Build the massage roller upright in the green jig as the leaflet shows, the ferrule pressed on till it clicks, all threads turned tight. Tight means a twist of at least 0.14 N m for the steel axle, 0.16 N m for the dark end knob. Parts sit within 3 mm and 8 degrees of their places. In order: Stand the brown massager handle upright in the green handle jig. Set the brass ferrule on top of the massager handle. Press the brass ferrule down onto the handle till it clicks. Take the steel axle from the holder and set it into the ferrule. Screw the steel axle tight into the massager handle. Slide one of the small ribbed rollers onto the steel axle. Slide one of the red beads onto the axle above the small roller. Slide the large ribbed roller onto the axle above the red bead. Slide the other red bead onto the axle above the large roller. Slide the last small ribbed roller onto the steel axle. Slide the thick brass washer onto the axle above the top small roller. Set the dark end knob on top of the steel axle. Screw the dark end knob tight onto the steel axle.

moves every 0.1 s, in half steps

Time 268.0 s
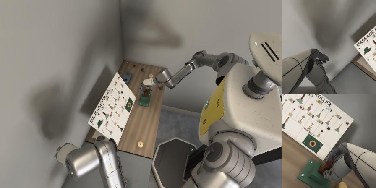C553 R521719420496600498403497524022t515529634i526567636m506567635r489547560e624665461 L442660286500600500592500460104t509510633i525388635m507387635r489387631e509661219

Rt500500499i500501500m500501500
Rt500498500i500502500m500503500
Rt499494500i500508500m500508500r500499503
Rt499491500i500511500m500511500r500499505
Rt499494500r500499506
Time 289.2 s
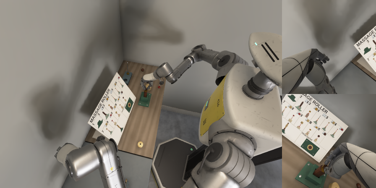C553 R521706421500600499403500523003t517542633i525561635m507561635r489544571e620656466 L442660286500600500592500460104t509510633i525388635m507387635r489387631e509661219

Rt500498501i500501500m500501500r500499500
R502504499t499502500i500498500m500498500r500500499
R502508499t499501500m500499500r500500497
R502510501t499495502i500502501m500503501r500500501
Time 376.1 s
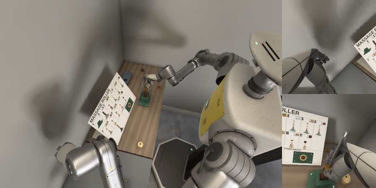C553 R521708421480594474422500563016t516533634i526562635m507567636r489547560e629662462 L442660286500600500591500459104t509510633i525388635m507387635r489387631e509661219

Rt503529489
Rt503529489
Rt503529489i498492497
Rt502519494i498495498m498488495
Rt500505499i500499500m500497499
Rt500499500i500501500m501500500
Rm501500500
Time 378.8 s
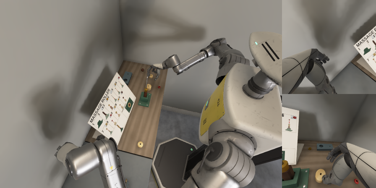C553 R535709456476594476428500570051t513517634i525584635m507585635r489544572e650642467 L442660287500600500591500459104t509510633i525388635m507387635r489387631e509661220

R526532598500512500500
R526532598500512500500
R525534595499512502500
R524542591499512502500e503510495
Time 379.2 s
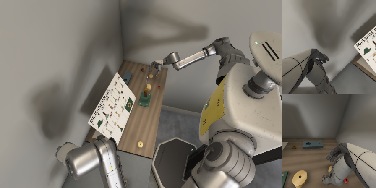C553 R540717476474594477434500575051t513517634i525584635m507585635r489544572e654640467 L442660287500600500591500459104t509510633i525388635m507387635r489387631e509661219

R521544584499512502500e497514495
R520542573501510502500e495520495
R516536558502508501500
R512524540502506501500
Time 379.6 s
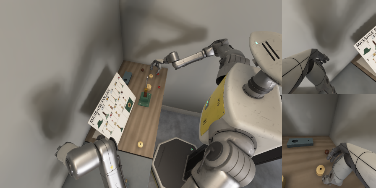C553 R543725491471593478439500579051t513517634i525584635m507585635r489544572e654643466 L442660287500600500591500459104t509510633i525388635m507387635r489387631e509661219

R506512524500506500500
R504506509
R502500501
R502498499502500501500
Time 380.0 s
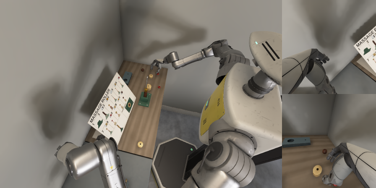C553 R544726493471593478441500581051t513517634i525584635m507585635r489544572e653644466 L442660287500600500591500459104t509510633i525388635m507387635r489387631e509661219

hold
hold
R490508489
R478520480
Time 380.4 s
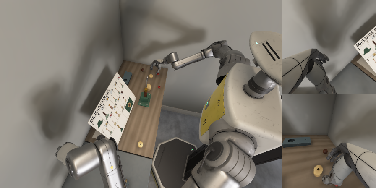C553 R543727493471593479441500581051t513517634i525584635m507585635r489544572e653645465 L442660287500600500591500459104t509510633i525388635m507387635r489387631e509661219

R470528473
R469532475
R480534482
R494536492
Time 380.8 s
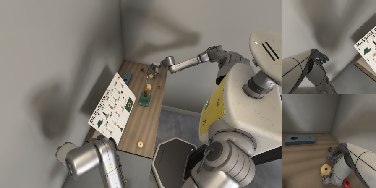C553 R537734489471593479441500580051t513517634i525584635m507585635r489544572e648654463 L442660287500600500591500459104t509510633i525388635m507387635r489387631e509661220

R501530496
R502522499
hold
R501502498
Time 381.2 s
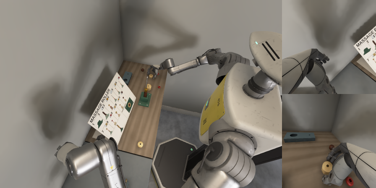C553 R537739488471593479441500581051t513517634i525584635m507585635r489544572e647658461 L442660287500600500591500459104t509510633i525388635m507387635r489387631e509661219

hold
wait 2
Rt501504500i500497500m500497500
Rt501505500i500495500m500495500
Rt501505500i500495500
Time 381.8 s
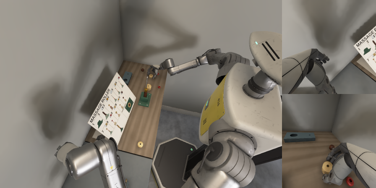C553 R537739488471593479441500581044t514521634i525581635m507581635r489544572e647659461 L442660287500600500591500459104t509510633i525388635m507387635r489387631e509661219

Rt501504500i500495500m500495500
Rt501504500i500495500m500496500
Rt501504500i500495500m500495500
Rt501504500i500495500m500496500
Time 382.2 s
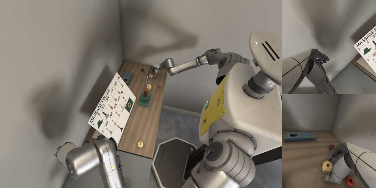C553 R537739488471593479441500581033t514525634i525574635m507575635r489544572e647659461 L442660287500600500591500459104t509510633i525388635m507387635r489387631e509661219

Rt501504500i500495500m500496500
Rt501504500i500495500m500495500
Rt500501500i500499500m499500500
Rt500505499i500498499m500499499r500500499
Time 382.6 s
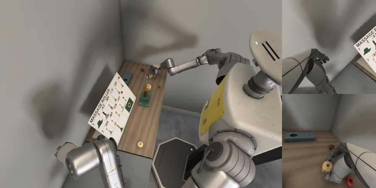C553 R537739488471593479441500581031t514526635i526572636m506573635r489544572e647659461 L442660287500600500591500459104t509510633i525388635m507387635r489387631e509661219

Rt501510498i499496499m500497499r500500497
Rt501512497i499494498m500495498
Rt501511497r500500497
R502488499t501511497i499493498m500494498r500500497
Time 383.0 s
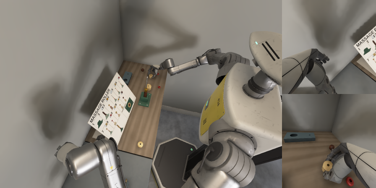C553 R537739488471593479441500581028t515528634i526572635m506572635r489544568e647659461 L442660287500600500591500459104t509510633i525388635m507387635r489387631e509661219

R502468499t501511498r500500497
R500450494500496500500t501511498m500495499r500500497
R498440483500492500500t501512498r500501497
R494430469500484500500t501512498r500501497e500432531
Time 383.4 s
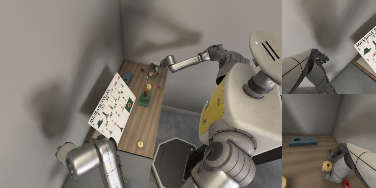C553 R537729486472593478438500578028t515528634i526572635m507572635r489545564e649652463 L442660287500600500591500459104t509510633i525388635m507387635r489387631e509661219

R489418454500474500500t501512498r500501497
R487410445500468500500t500512497r500501497
R489406441498466499500t500512497
R487404441498464499500t500512497r500501499
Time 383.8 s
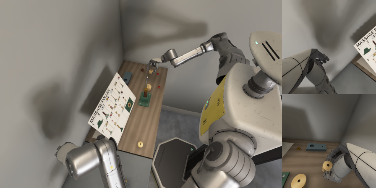C553 R534713476476593473424499565028t515528634i526572635m507572635r489546561e648634470 L442660287500600500591500459104t509510633i525388635m507387635r489387631e509661219

R487404441498464499500t500511497
R485404440498466499500t500511497
R487404441500466500500t500512497
R487404439500464500500t500512497
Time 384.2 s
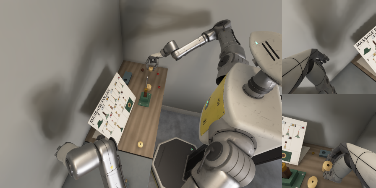C553 R531691462485594468409499541028t515528634i526572635m507572635r489546560e645615474 L442660287500600500591500459104t509510633i525388635m507387635r489387631e509661219

R487404439498464499500t500512498
R485404438498466499500t500512498
R485402438500466500500t500512497
R482410435500464500500t500512497
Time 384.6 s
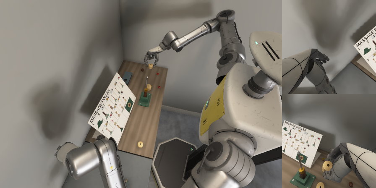C553 R528672450493594466402499518028t515528634i526572635m507572635r489546560e641600474 L442660287500600500591500459104t509510633i525388635m507387635r489387631e509661219

R476426426498462499500t500512497
R471452422498464499500t500511497
R468482425500470500500t500511497
R471500439500478500500t500512497
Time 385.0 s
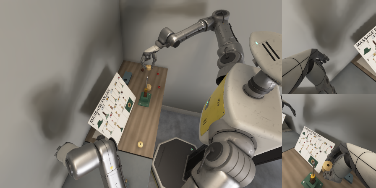C553 R522665434502594465400500495028t515528634i526572635m507572635r489546560e632601476 L442660286500600500591500459104t509510633i525388635m507387635r489387631e509661219

R479506455498484499500t500512497
R491502473t500512497
R497500487500496500500t500511497
Rt500511498
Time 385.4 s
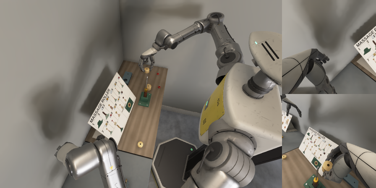C553 R519665429504593465401500489028t515528634i526572635m507572635r489546560e627605477 L442660287500600500591500459104t509510633i525388635m507387635r489387631e509661219

Rt500511498
Rt500512498
Rt500512497
Rt500512497
Rt500512497
Rt499511497
Rt499511497
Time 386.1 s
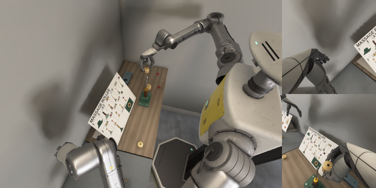C553 R519665430504593465401500489028t515528634i526572635m507572635r489546560e626605477 L442660286500600500591500459104t509510633i525388635m507387635r489387631e509661219

Rt499512497
Rt499512497
R504498491t499512497
R505498483502500501500t499512497
R508500471504500501500t499512497
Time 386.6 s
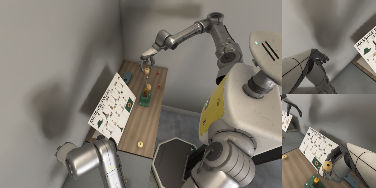C553 R520665428504594465401500489028t515528634i526572635m507572635r489546560e626605477 L442660287500600500591500459104t509510633i525388635m507387635r489387631e509661219

R509502465506500502500t499511497
R507502467506500502500t499511497
R505502472504500501500t499511497
R505506483t499512498
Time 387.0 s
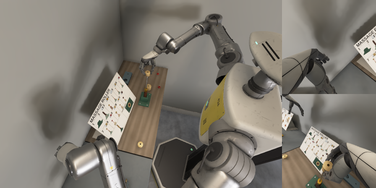C553 R521666422503595469401500489028t515528634i526572635m507572635r489546560e625608477 L442660286500600500591500459104t509510633i525388635m507387635r489387631e509661219

R504508493t499512498
R503508497t499512498
R502508499t499512497e496504501
R502510499t499512497e494502500
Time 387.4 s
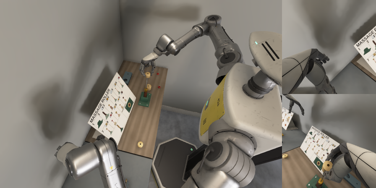C553 R521668421503595469401500489028t515528634i526572635m507572635r489546560e625609477 L442660287500600500591500459104t509510633i525388635m507387635r489387631e509661219

R502512499t499512497
R502510499t499511497
Rt499511497
Rt499512497i499494499
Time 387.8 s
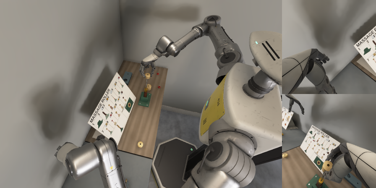C553 R521670421503595469401500489028t515528634i526572635m507572635r489546560e624610477 L442660286500600500591500459104t509510633i525388635m507387635r489387631e509660219

Rt499512497
R502500499t499511497
R502520499t499511497
R502542499t499511497
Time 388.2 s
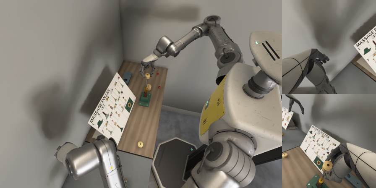C553 R521672421503595469401500489028t515528634i526572636m507572635r489546560e624611477 L442660286500600500591500459104t509510633i525388635m507387635r489387631e509660219

R502562501t498511497
R502574501t498511497
R502574499t498511498
R502572499t498511498
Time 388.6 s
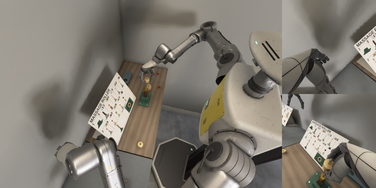C553 R521686421504595468401500489028t515528634i526572636m506572635r489546560e623620477 L442660287500600500591500459104t509510633i525388635m507387635r489387631e509660219

R504570499t498511498
R502566499t498511497
R502554499t498511497
R502538501t498511497
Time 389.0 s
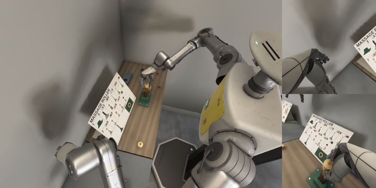C553 R521699421504595468401500489028t515528634i526572636m506572635r489546560e623630475 L442660286500600500591500459104t509510633i525388635m507387635r489387631e509660219

R502520501t498511498
Rt498511498
Rt498511498
Rt498511497
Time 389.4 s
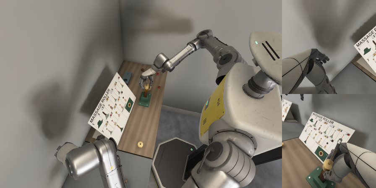C553 R521703421503595469401500489028t515528634i526572636m506572635r489546560e623632475 L442660286500600500591500459104t509510633i525388635m507387635r489387631e509660219

Rt498511497e493494502
Rt498511497e481468508
R501498498t498511497i499493498e468446510
Rt498511497e462430511
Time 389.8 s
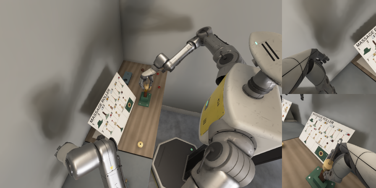C553 R521703421503595469401500489028t515528634i526571636m506572635r489546560e620626476 L442660287500600500591500459104t509510633i525388635m507387635r489387631e509661219

Rt498511498e461432508
Rt498511498i499494499e462438504
R504498499500500500500t498511498e467448502
Rt498512497e467454500
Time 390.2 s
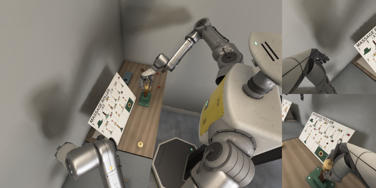C553 R520703421503595469401500489028t515528634i526571636m506572635r489546560e613614477 L442660286500600500591500459104t509510633i525388635m507387635r489387631e509660219

Rt498511497e467460500
Rt498511497e466464495
Rt498511497e468468496
Rt497511497e472470497
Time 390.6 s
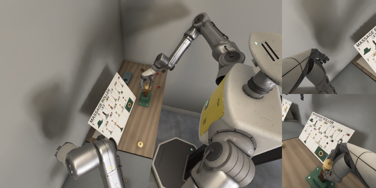C553 R521703421503595469401499489028t515528634i526571636m506572635r489546560e607606476 L442660286500600500591500459104t509510633i525388635m507387635r489387631e509661219

Rt497511497e470478494
Rt497511497e476482496
Rt497511498e480484497
Rt497511498
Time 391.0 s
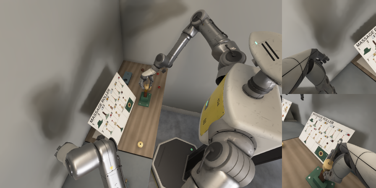C553 R521703421503595469401499489028t515528634i526571636m506572635r489546560e603602476 L442660286500600500591500459104t509510633i525388635m507387635r489387631e509660219

Rt497511498e481488495
Rt497511497
Rt497511497m501495498
Rt497511497
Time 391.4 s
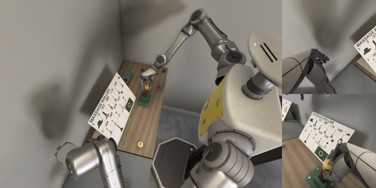C553 R521703421503595469401499489028t515528634i526571636m507572635r489546560e601601475 L442660287500600500591500459104t509510633i525388635m507387635r489387631e509661219

Rt497511497
Rt497511497
Rt497511497
Rt499505499i499497499m500498499
